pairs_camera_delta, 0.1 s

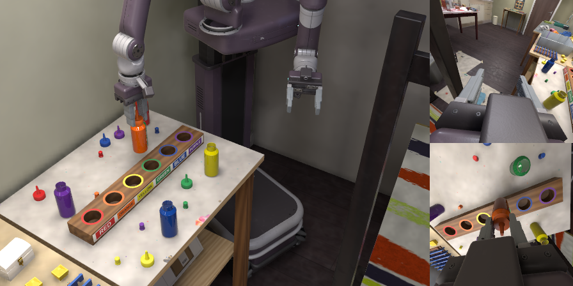R -219 -70 1404, 0 78 62, 70 -44 56, 32. L 249 -99 1404, -14 79 -59, -99 -9 11, 68. Base. Camera 997, 0 -79 -62

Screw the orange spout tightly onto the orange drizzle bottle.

R: position x=+26 y=-2 z=-8 rotation rx=+0.2 ry=-19.4 rz=-15.9 grip=-32 | L: position x=-54 y=+7 z=-9 rotation rx=+0.0 ry=+4.9 rz=+3.8 | base forward=+0 left=+0 turn_left=+0.0
